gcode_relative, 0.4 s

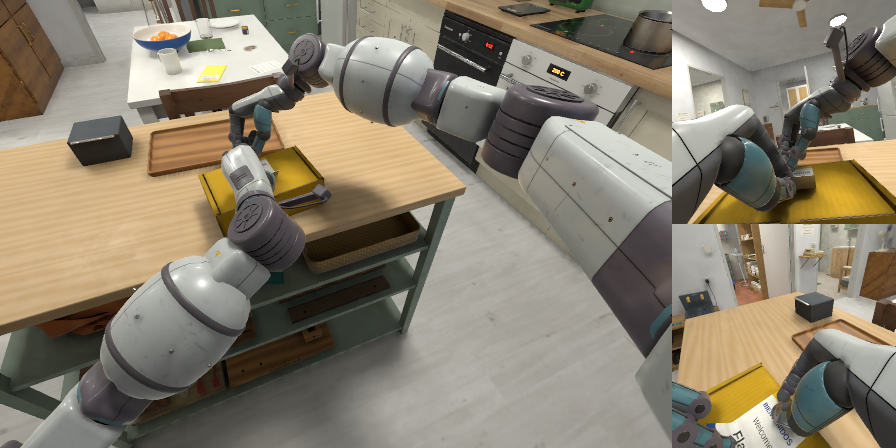R 859 -100 95, -41 40 -82, 71 70 -1, 0, tips 23 46 153, 24 70 155, 8 55 93. L 768 -107 102, 68 -25 -69, -73 -33 -60, 0, tips 22 -47 153, 25 -62 154, 9 -56 80. Base. Camera 216 -33 515, 63 -28 -72, -41 -91 0

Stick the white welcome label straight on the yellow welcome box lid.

T1 G91 G1 X-1.2 Y20.2 Z9.6 A0.0 B0.0 C0.0 S0.4
T1 M100 (thumb) -1.3 0.4 -0.2
T2 M100 (index) -0.8 -1.4 0.6
